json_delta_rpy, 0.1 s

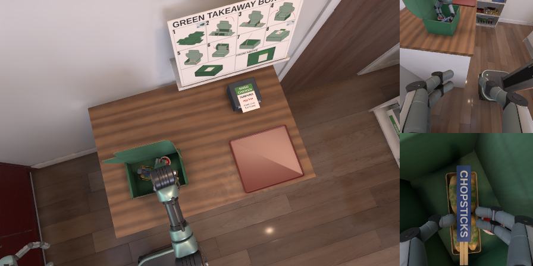R 639 -192 29, 16 19 -97, 89 -45 6, 32, tips 0 -26 129, 12 23 130, -12 23 130. L 472 241 152, 2 -73 -69, -100 -5 3, 46, tips 0 32 146, 12 -31 147, -12 -31 147. Base. Camera 523 -343 1147, 20 -6 -98, -31 -95 0

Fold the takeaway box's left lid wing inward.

{"right": {"position": {"x": 0.9, "y": -0.3, "z": 5.1}, "grip": 0.24}}
